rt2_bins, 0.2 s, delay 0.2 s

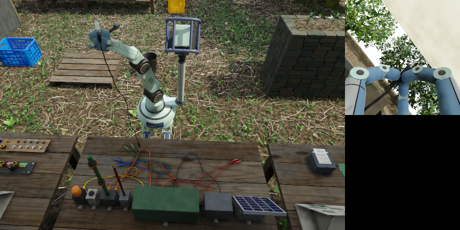R 476 -113 920, 82 29 50, 4 -89 45, 7, tips 0 -13 132, 7 3 128, -11 8 133. Base. Camera 1263 189 1359, -67 -2 -74, -3 100 0

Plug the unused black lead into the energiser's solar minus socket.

0 128 128 128 128 128 128 255 128 128 128 128 128 128 128 128 128 128 128 128
